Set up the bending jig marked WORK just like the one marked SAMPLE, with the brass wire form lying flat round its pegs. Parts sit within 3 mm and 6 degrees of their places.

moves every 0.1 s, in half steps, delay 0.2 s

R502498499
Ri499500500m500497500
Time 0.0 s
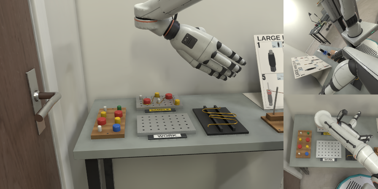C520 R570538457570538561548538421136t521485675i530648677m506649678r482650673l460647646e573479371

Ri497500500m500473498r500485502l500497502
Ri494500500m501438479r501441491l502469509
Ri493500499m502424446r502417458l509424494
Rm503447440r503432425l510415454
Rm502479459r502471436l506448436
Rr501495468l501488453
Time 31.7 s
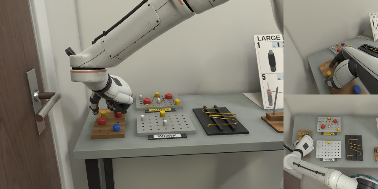C520 R465582447461581544575500566022t521536676i522597678m509562605r486557594l470556585e553485358

hold
R504504501t500504500i500495500
R505512504
R505516504t500504500i500495500
R502514501t500504500i500495500
R502510501i500495500
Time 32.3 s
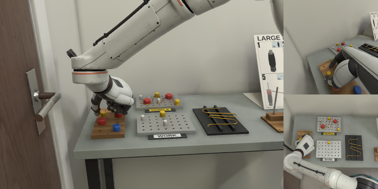C520 R466584447461581544575500566016t521540676i522593678m509562605r486557594l470556585e552486359

R502506501t500504500i500494500
R502502501t500504500i500494500
R502500499t500504500i501494500
Rt500499500i501494500
Rt499500500i500498500
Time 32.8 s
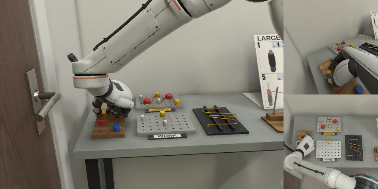C520 R466586447461581544575500566007t522545677i522584679m509562605r486557594l470556585e551486359

Rt500505499i500495498m500500499r500500499l500500499
Rt501510498i501493497m500499495r500500496l501500496
Rl501501496
Ri501493498m500500495r500500496l501501496
R502494501m500500495r500500496l501501496
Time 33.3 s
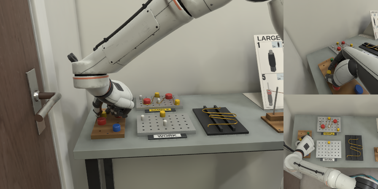C520 R466586447461581544575500566005t522546677i523582678m509561601r486557590l470556581e551486359

R502488501r500500496
R502482501m500500496r500501496l500501497
R502476499m500500496r499501496l500501497
R507462498
R516450495m500500496r499501496l500501497
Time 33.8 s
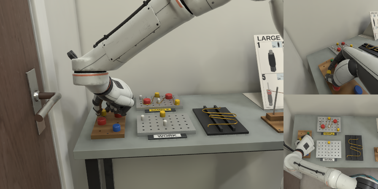C520 R466583447461581544575500566005t522546677i523582678m509562595r486558584l470558576e553485358

R549460484497506503500
R582480471495514509500m500501497r500502498l500501498
R603494465494518513500
R607498464492518512500m500502498r500502499
R607500464493518510500
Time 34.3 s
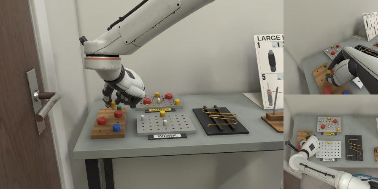C520 R481575442460580545580507560006t522546677i523582678m509563590r486559580l469559573e567477353

R608500462493518510500
R608500462491518510500
R608500462491516508500
R605500463491516508500
R608500462491518510500
